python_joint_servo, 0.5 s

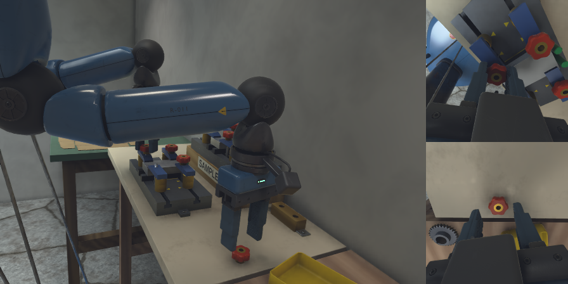R joints 19 -1 101 0 -100 -120, 408 -330 763, 0 0 -100, 98 19 0, 48. L joints -34 -5 114 0 -108 75, 345 41 811, 1 0 -100, 66 -75 0, 30. Torso joints 671. Base. Camera 141 -702 1046, 45 85 -27, 89 -45 8
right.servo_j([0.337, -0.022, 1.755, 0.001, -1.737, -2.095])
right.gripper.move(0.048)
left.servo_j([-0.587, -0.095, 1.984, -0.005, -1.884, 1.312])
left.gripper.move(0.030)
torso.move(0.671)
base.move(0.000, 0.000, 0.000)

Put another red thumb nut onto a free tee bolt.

right.servo_j([0.336, -0.022, 1.756, 0.001, -1.737, -2.095])
left.servo_j([-0.585, -0.096, 1.981, -0.004, -1.886, 0.126])
left.gripper.move(0.000)
